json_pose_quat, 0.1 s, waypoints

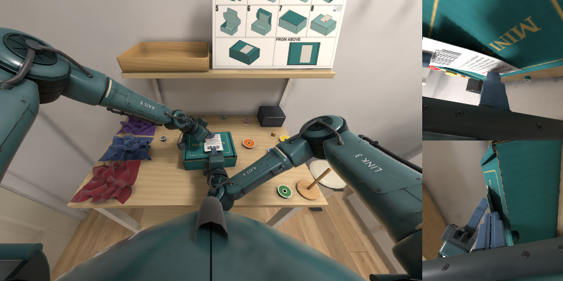R 473 -11 92, 98 7 -21, -20 -2 -98, 0. L 568 -2 94, 40 -59 -70, 83 56 1, 0. Base. Head 0 46. Camera 110 0 528, 70 0 -72, 0 -100 0
{"right": {"position": [0.473, -0.011, 0.092], "rotation": [0.460, -0.571, 0.527, -0.430], "gripper": 0.000}, "left": {"position": [0.568, -0.002, 0.094], "rotation": [0.342, 0.436, 0.814, -0.176], "gripper": 0.000}, "base": [0.000, 0.000, 0.000], "head": [-0.001, 0.799]}

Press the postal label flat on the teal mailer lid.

{"right": {"position": [0.473, -0.011, 0.093], "rotation": [0.459, -0.571, 0.529, -0.428]}, "left": {"position": [0.567, -0.001, 0.089], "rotation": [0.343, 0.436, 0.813, -0.176]}}
